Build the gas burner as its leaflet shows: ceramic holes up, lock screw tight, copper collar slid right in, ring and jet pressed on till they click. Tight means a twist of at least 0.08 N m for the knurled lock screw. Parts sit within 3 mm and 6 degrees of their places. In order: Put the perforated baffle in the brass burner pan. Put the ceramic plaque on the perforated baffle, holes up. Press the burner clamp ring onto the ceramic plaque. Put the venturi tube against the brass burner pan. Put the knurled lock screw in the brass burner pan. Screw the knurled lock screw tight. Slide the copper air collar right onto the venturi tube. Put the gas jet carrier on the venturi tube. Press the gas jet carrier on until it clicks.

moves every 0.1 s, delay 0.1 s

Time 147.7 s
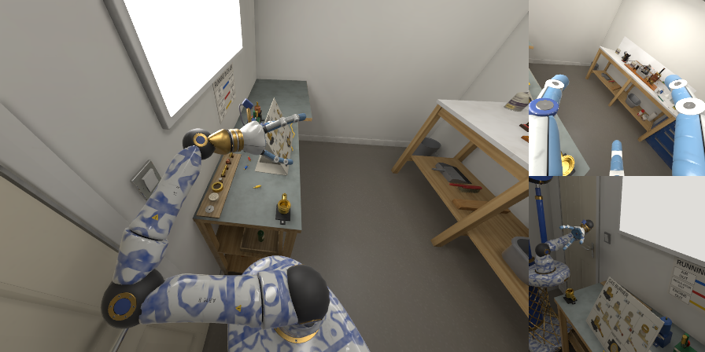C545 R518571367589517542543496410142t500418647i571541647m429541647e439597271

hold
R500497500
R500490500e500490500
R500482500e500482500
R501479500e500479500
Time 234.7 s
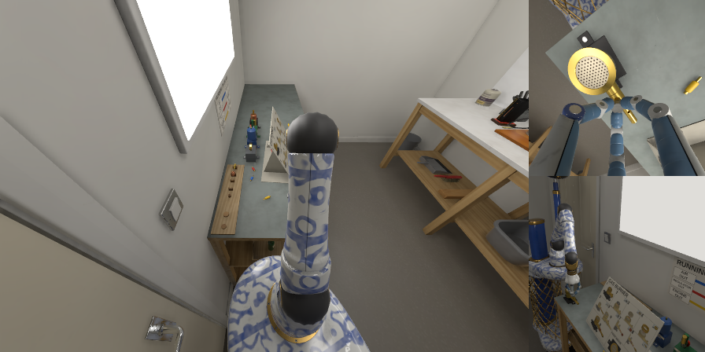C545 R541667376500600499472501596012t500486646i513507646m488506646e519546324

R499499500500552500500
R499499500500552500500
R499499500500551499500
R499499501500551499500
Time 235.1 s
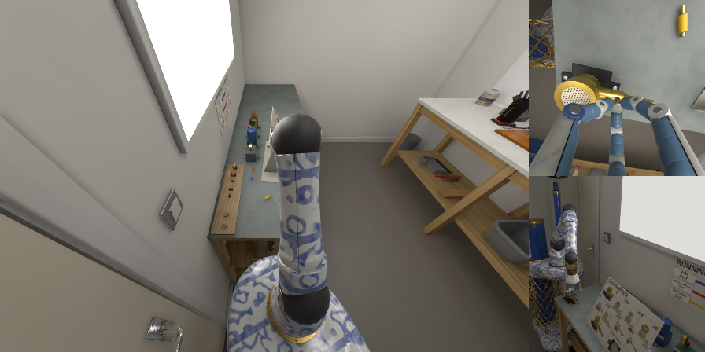C545 R541667376500600499550501587012t500486646i513507646m488506647e513547325

R499500501500551499500
R499499501500551499500e480506503
R499499501500551499500
R499500501501550499500
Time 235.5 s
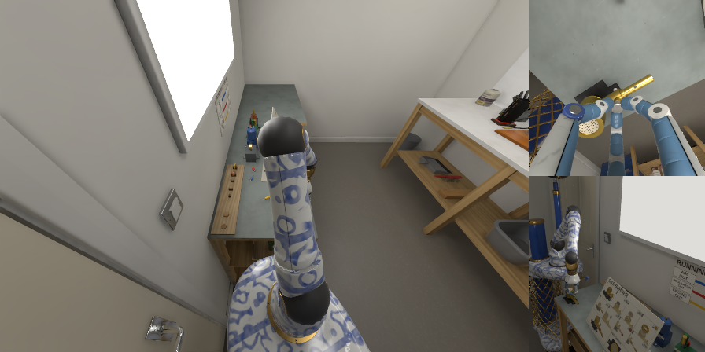C545 R541667376500600499599500516012t500487646i513507646m488507647e506550327

R499500501501543499500i481489488m521490487
R499499501500536500500
R500499501500532500500i479491487m519487486
R500500501500529499500i477493487m518484486
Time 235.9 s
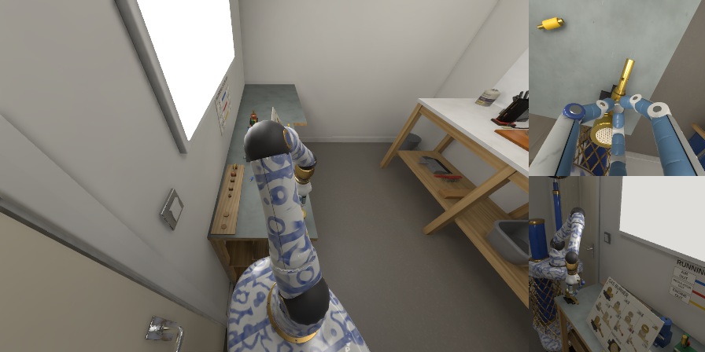C545 R540667376500600499591500458012t500488646i515504646m490510647e500553328

R500499501500518500500
R501499501500506500500i476495487m516483487
hold
Ri476497487m516481486
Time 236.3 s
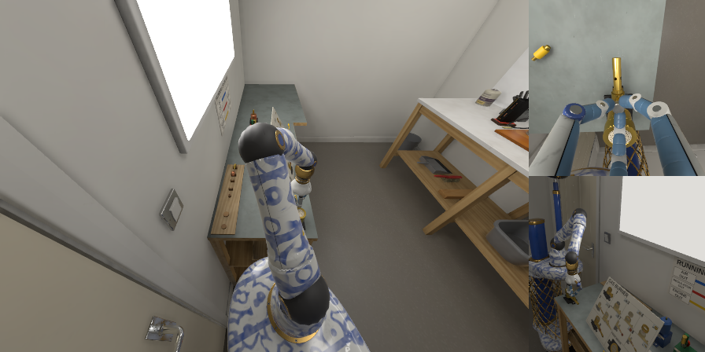C545 R540667376500600499583499444012t500488646i514504646m490511647e499553328

Rt500510494i483494491m512485490
Rt500504498i494499497m505495497
Rt500499500i501500500m500501500
Rt500499500i501501500m499501500
Rt500498500i502501500
R501500500t500498500i502502500m499500500
Rt500495500i504503500m495501499
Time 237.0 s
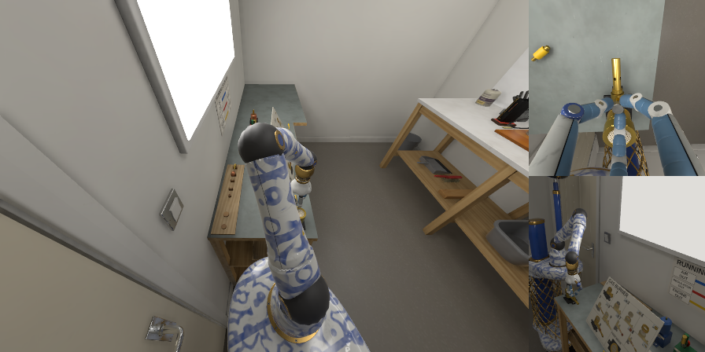C545 R541667376500600499583499444017t500485646i517505646m488513647e499553328

Rt500495500i502504500m494500499
Ri501504500m495499499
hold
Rt500502500i497501500m499497501
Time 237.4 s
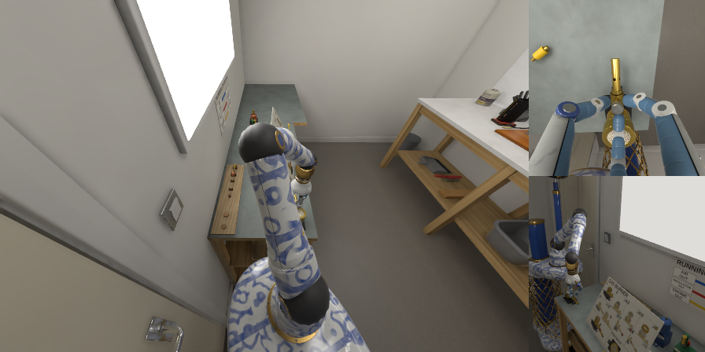C545 R541667376500600499583499444024t500480646i519509646m484512645e499553328

Rt500504500i495499500m501497501
hold
Rt500504500i496498500m503497500
Rt500504500i496497500m503497500
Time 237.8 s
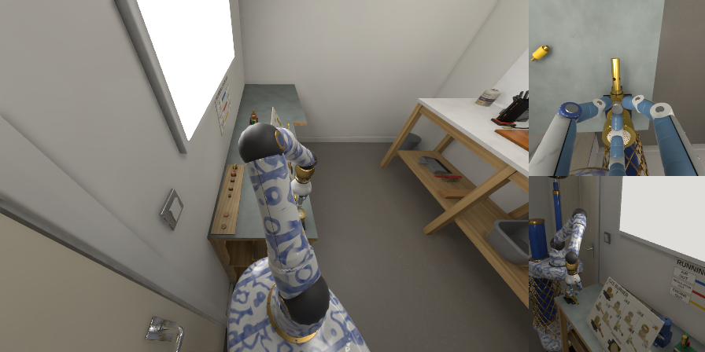C545 R541667376500600499583499444015t500485647i513508647m486508647e499553328

Rt500504500i496497500m499500500
Rt500501499i497498498m503498498
Rt500507496i490494494m511494494
R500500500500502500500t500510494i486492490m516491491
R500500500500512500500i486492492m514492492
R500499500500522500500
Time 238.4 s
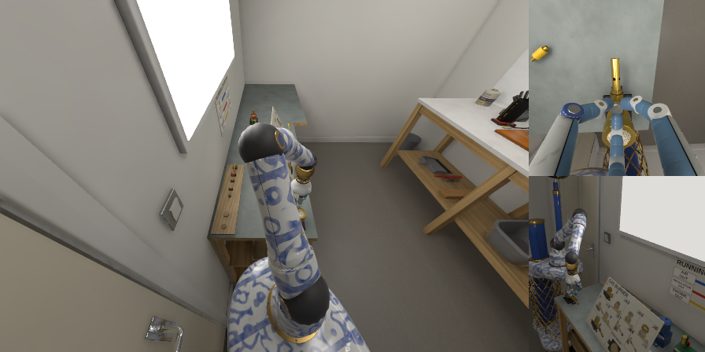C545 R541667376500600499581499441012t500486645i512507646m487508646e498554328

R499499500500526500500i486494493m513492493
R500499500500527500500t500509496i485495492m512491493
R500499500500527500500i484496492m510489493
R500499500500527499500e487508503
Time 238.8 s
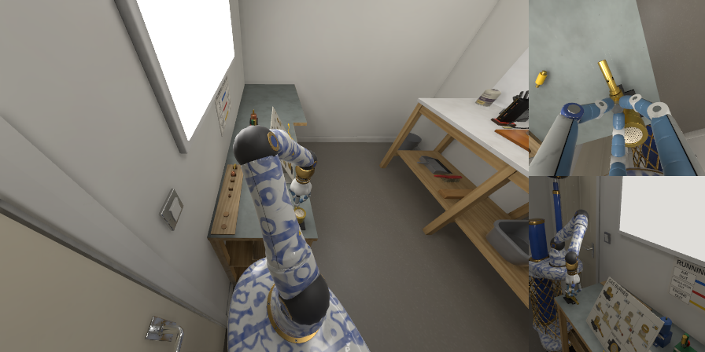C546 R541667376500600499552499414012t500487645i514504646m489510646e494556329

R500499500500528499500i483499492m509486493
R499499500500525500500t500510495i482500491m509485492
R499499500500515500500t500511494i479499490m510482491
Rt500513493i478499489m511480489
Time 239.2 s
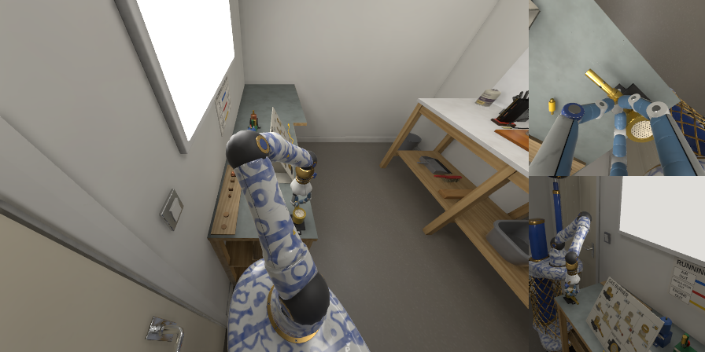C546 R541668376500600499515499401012t500487645i513502645m490512645e490560330

R499499500500501500500i477500489m512478489
Rm512478488
Ri477501489m511477488
hold
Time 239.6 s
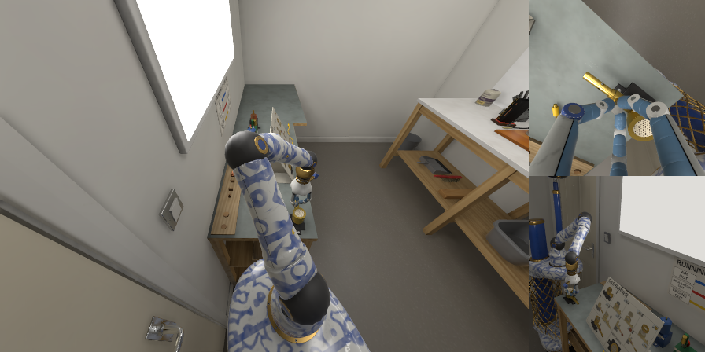C546 R541668376500600499513499401011t500487645i513502645m490512645e490560330

Ri476502489m511476488
R499499500
R500499500t500510495i482499492m511483491
Rt500504499i494500498m504494498
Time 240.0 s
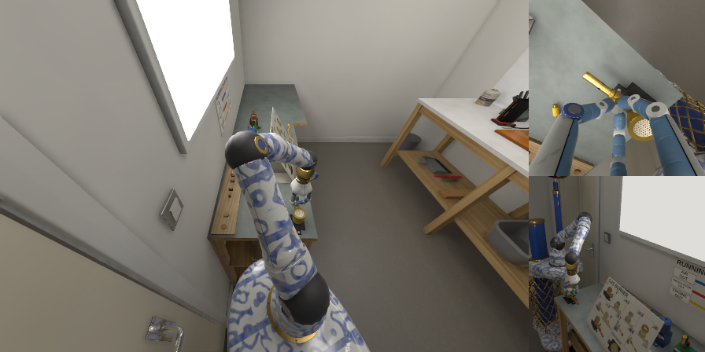C545 R541668376500600499514499401011t500487645i512503646m489511646e490560330

Rt500499500i501500500m500501500
Ri501501500m499500500
Rt500498499i501502499m498500499
Rt500498499i501502499m497500499
Rt500497500i502502500m497501500
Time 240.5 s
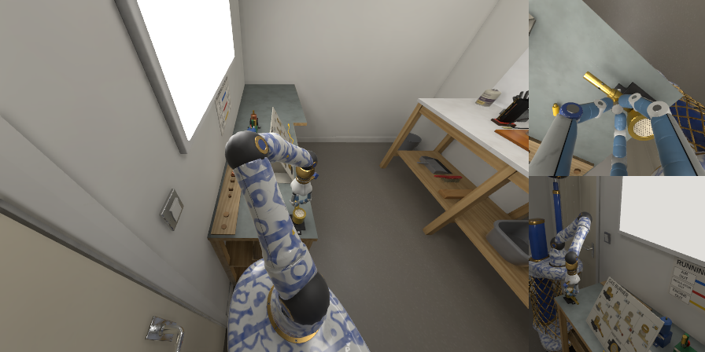C545 R541667376500600499514499401018t500484645i516504645m487513645e490560330

Ri503502500
Ri503502500m499500500
Rt500498501i502504501m498498501
Rt500497501i501504501m497497501
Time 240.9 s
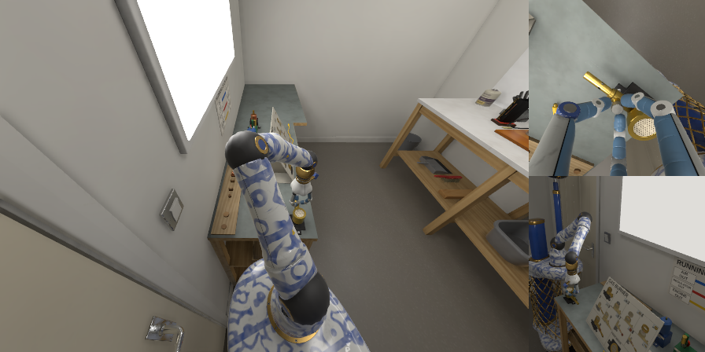C545 R541667376500600499514499401022t500482646i518507646m485513646e491560330

Ri500504501
hold
R500499500t500497500i502503500m497500500
R500494501t500496500i503502500m496501500
R498487501500499500500t500497500i502502500m497501500
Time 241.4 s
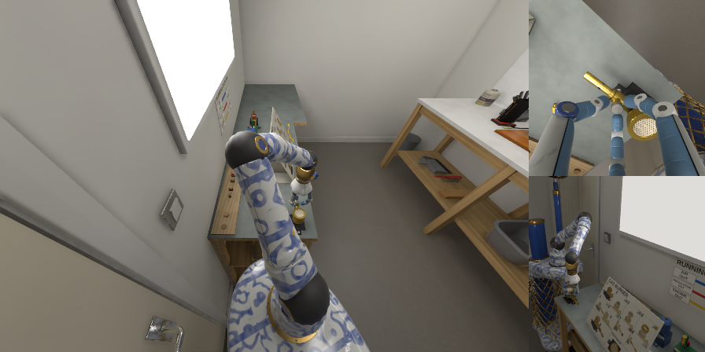C545 R541667376500600499514499401027t500478646i519511646m482511647e490559330

R492479503501496500500t500498500i502502500m497501500
R485471506503492500500
R477466510506485500500t500499500
R471464512508479500500
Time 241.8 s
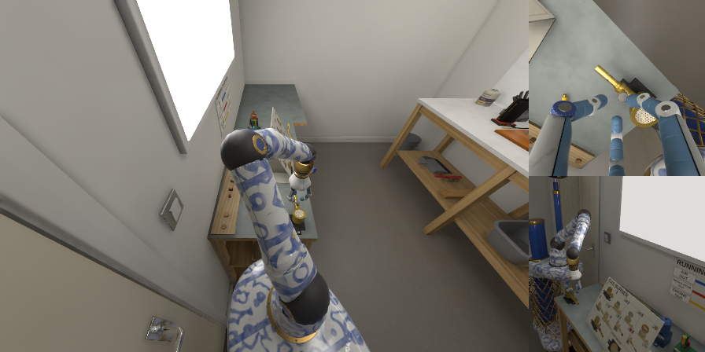C546 R536656378500600503523503403033t500476646i521513646m479512647e489552321

R468463513508478500500
R467464514508478500500
R466465515508478500500
R465465515507477501500
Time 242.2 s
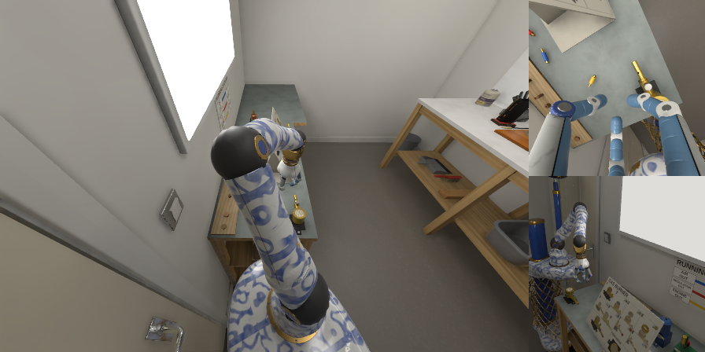C545 R522640385498599516555514417034t500475646i521513646m478512647e491543307

R465467515506477501500
R464468516507476500500
R462471517509477498500
R460473517510478497500e498498489
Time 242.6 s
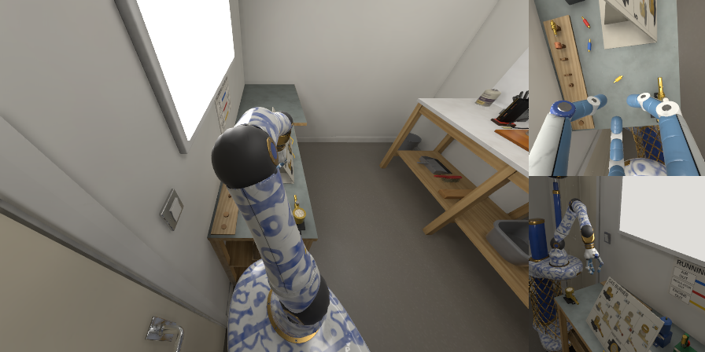C546 R505625393491597524580521444034t500475646i521513646m478512647e494540301

R458476518512477496500
R457479519514477495500
R457482519516477495500
R458485518516477495500
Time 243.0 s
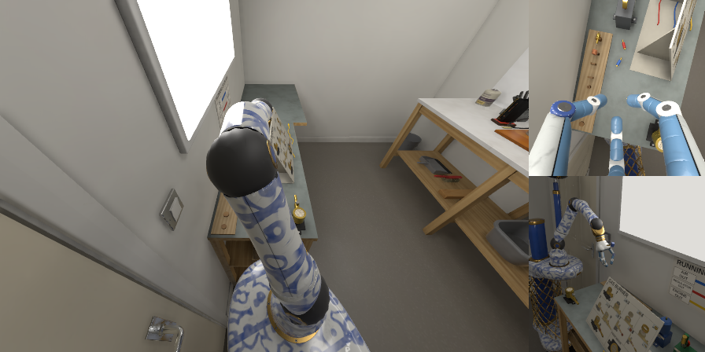C545 R484613403487590541597521485034t500475646i521513646m478512647e492539297

R464487515515478496500
R471490512513481496500
R480493509508489498500
R487496506503496500500
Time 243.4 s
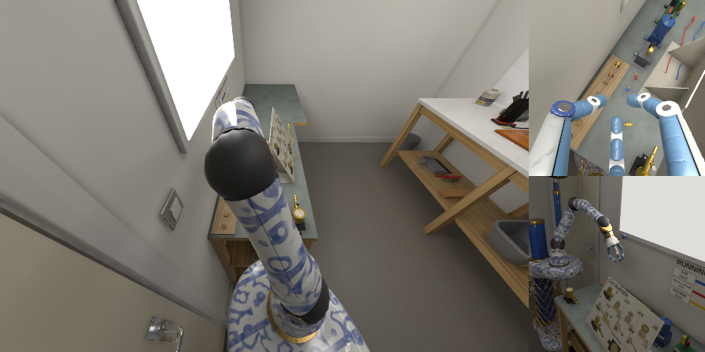C545 R471609408480584551598515514034t500475646i521513646m478512647e492539297

R494498504
R499499501
hold
hold
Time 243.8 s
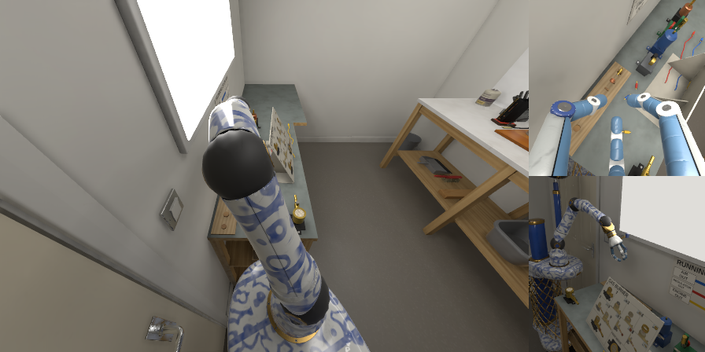C545 R469608410479583552598515516034t500475646i521513646m478512647e491539298

hold
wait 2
R501501500
hold
hold
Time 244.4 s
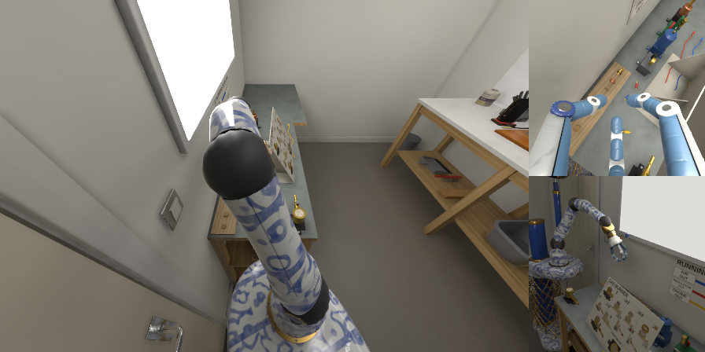C545 R469608410479583552598515515034t500475646i521513646m478512647e492539298

hold
B500499501
B498496505
B494492510
B491488515
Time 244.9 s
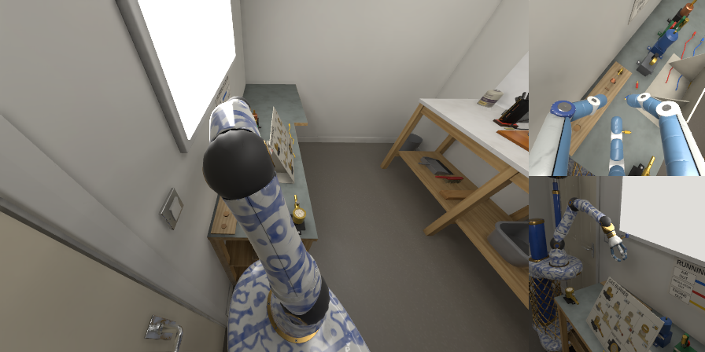C546 R469608410479583552598515515034t500475646i521513646m478512647e492539297

B489483520
B486478526
B484474530
B482471534
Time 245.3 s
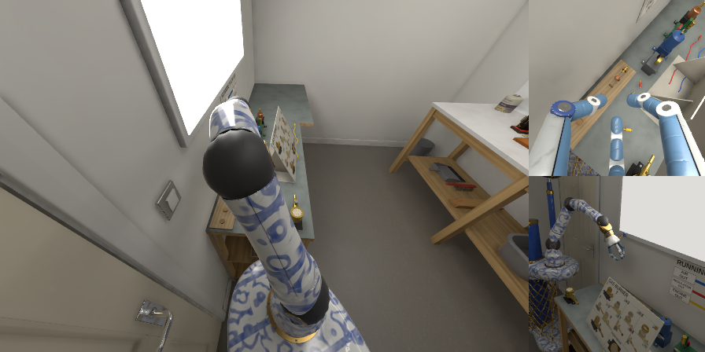C545 R469608410479583552598515515034t500475646i521513646m478512647e490539299

B479468539
B477465542
B476462545
B475459548
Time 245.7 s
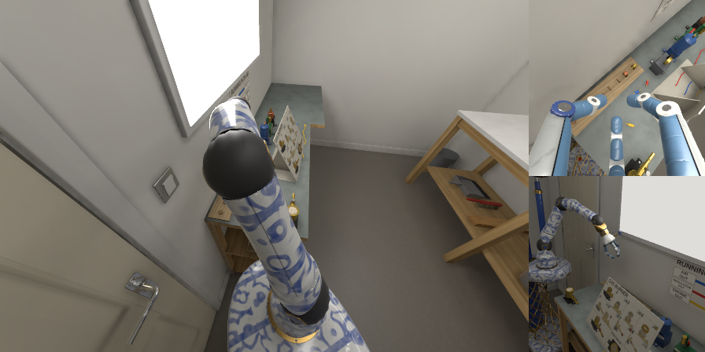C545 R469608410479583552598515515034t500475646i521513646m478512647e490539299

B474458549
B473457550
B472455552
B473455553
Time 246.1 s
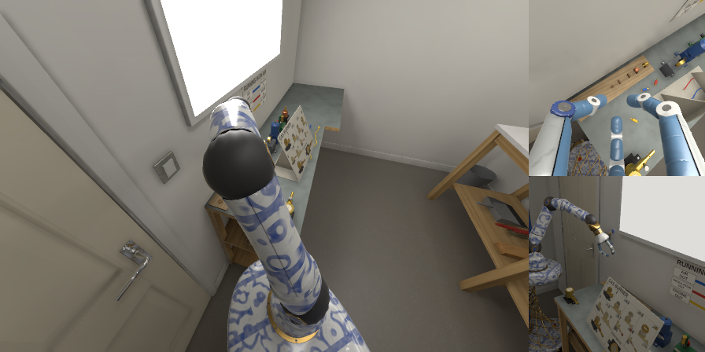C545 R469608410479583552598515515034t500475646i521513646m478512647e489539299

B473456553
B473457551
B473457550
B475459548
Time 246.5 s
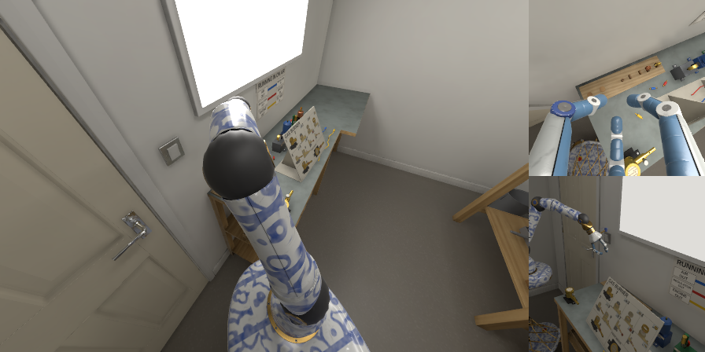C545 R469608410479583552598515515034t500475646i521513646m478512647e489539299

B476462545
B477464543
B479467539
B481469536
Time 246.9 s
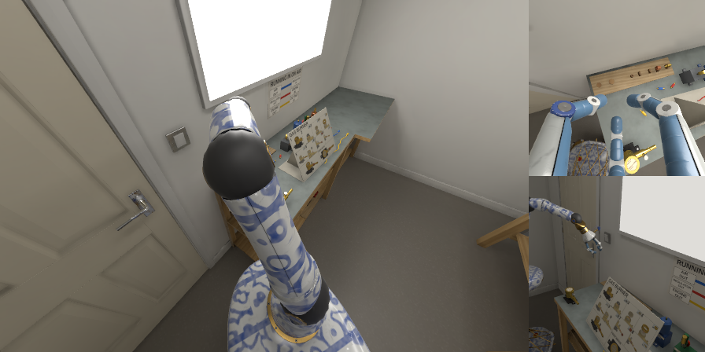C545 R469608410479583552598515515034t500475646i521513646m478512647e491539298

R499500501 B483473532
B485478527
B488482522
B491486517
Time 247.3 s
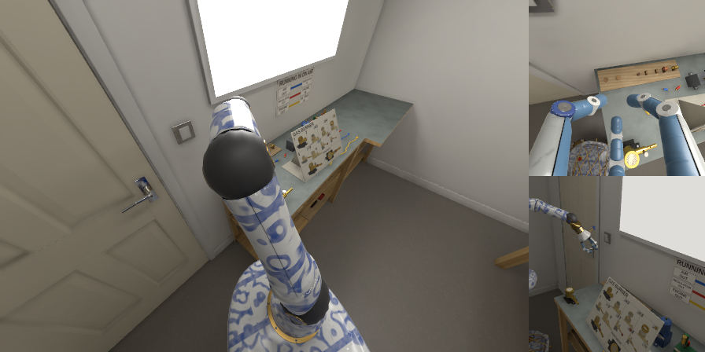C545 R469608410479583552598515515034t500475646i521513646m478512647e491539298

B493490511
B496494506
B499497503
B501495502
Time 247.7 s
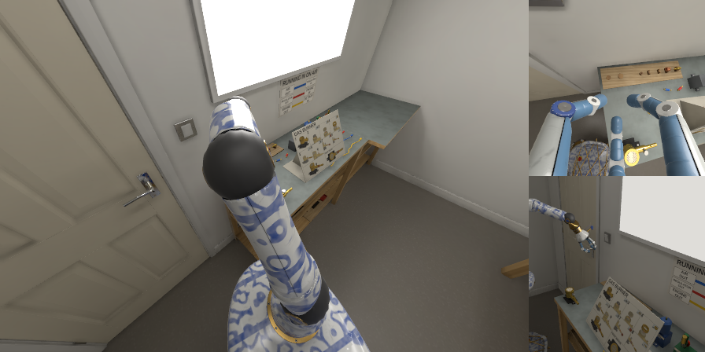C545 R469608410479583552598515515034t500475646i521513646m478512647e491540298

B502489503
B503482506
B503476508
B504470510
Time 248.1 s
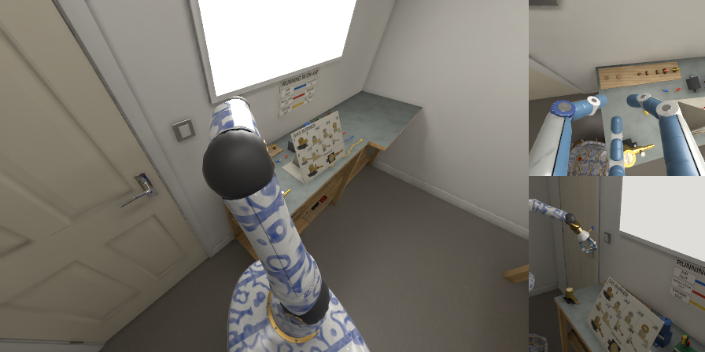C545 R469608410479583552598515515034t500475646i521513646m478512647e492539298

B505464512
B506459514
B507453516
B508449517
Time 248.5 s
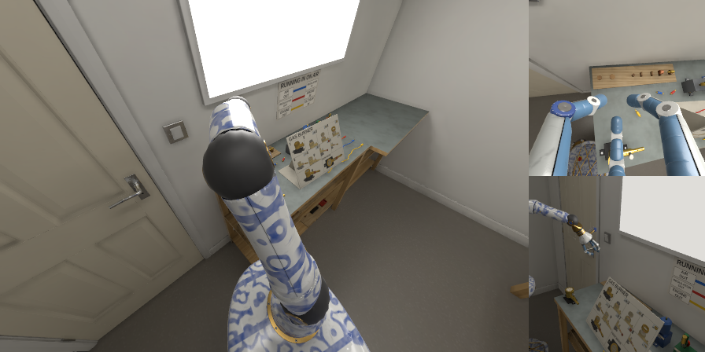C545 R469608410479583552598515515034t500475646i521513646m478512647e492539298

B508446518
B509443520
B509440521
B510436521
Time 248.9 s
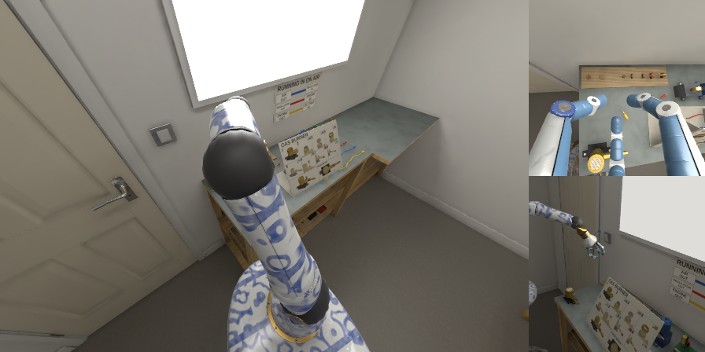C545 R469608410479583552598515516034t500475646i521513646m478512647e492539298

B510435522
B510434523
B510434522
B510434522
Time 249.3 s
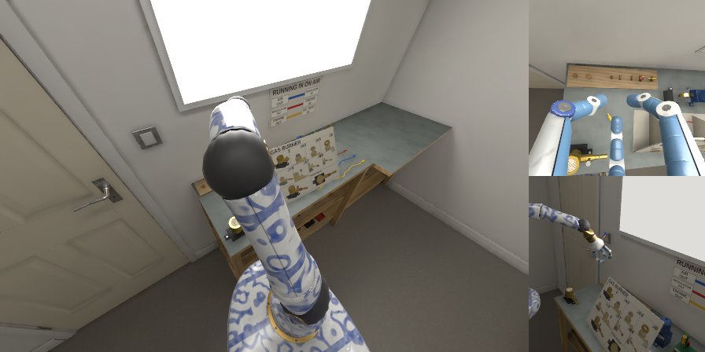C545 R469608410479583552598515515034t500475646i521513646m478512647e488540296

B510436522
B510437521
B509440520
B508443520
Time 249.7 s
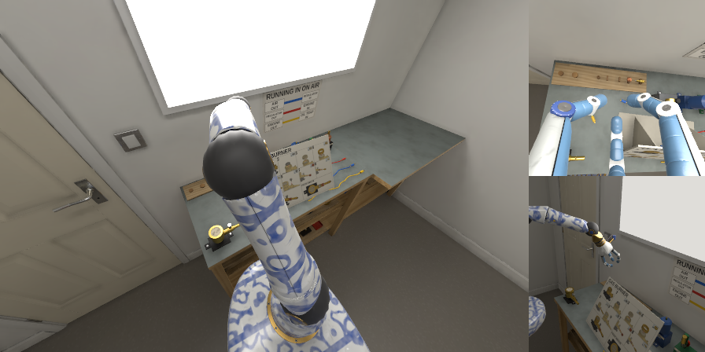C546 R469608410479583552598515515034t500475646i521513646m478512647e489539296

B508445519
B508450517
B507455515
B505460513
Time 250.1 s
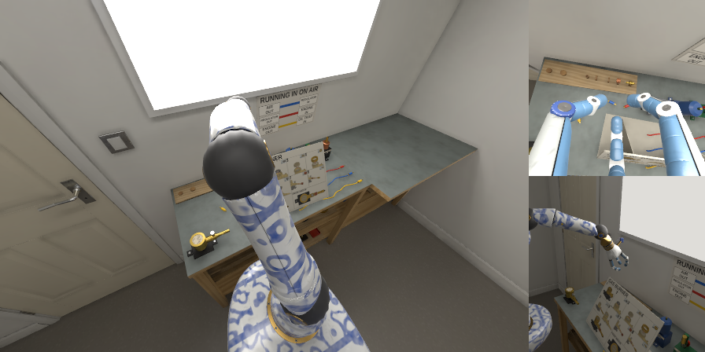C546 R469608410479583552598515515034t500475646i521513646m478512647e491540297

B505465512
B504471510
B503477508
B502483506
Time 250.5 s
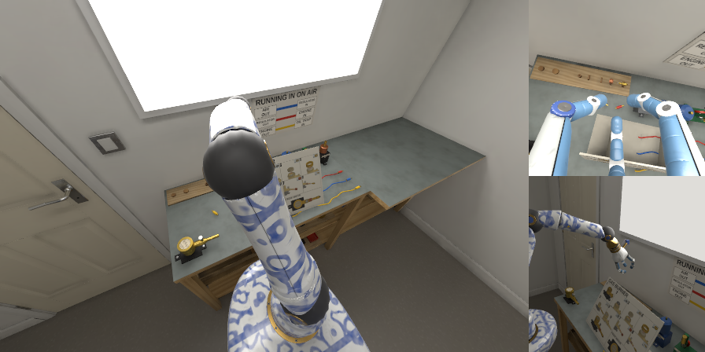C546 R469608410479583552598515516034t500475646i521513646m478512647e491540297

B502489503
hold
hold
hold
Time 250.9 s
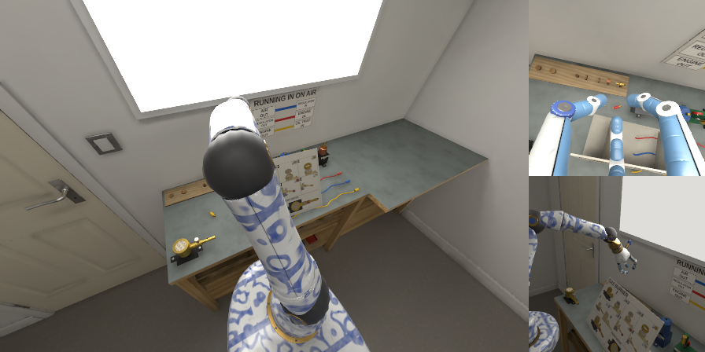C545 R469608410479583552598515516034t500475646i521513646m478512647e492539298

hold
hold
hold
hold
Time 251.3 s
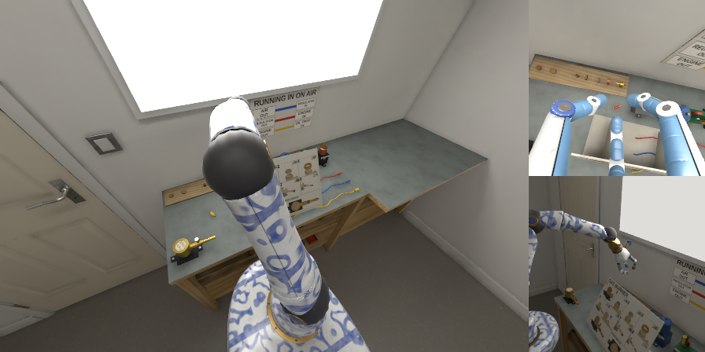C545 R469608410479583552598515515034t500475646i521513646m478512647e492539298

hold
B501499500
B505492500
B512479501
B519467501
